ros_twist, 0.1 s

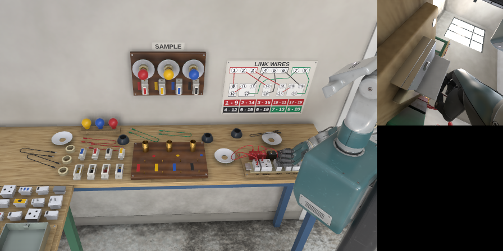R 371 -217 912, 83 47 -31, -49 87 1, 0, tips 18 38 105, 20 56 107, 7 43 69, -10 41 62, -21 40 56. Base. Camera -174 769 1916, 59 -51 -63, -63 -77 3

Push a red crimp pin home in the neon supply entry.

twist: {linear: {x: -0.007, y: -0.001, z: 0.013}, angular: {x: -0.42, y: 0.85, z: 0.01}}
gripper: {position: 0.003}
thumb: {thumb_x: 0.000, thumb_y: 0.000, thumb_z: 0.000}
index: {index_x: 0.000, index_y: 0.000, index_z: 0.000}
middle: {middle_x: 0.000, middle_y: -0.003, middle_z: 0.014}
ring: {ring_x: 0.000, ring_y: 0.000, ring_z: 0.000}
little: {little_x: -0.002, little_y: -0.001, little_z: 0.012}
cmd_vel: {linear: {x: 0.000, y: 0.000}, angular: {z: 0.00}}
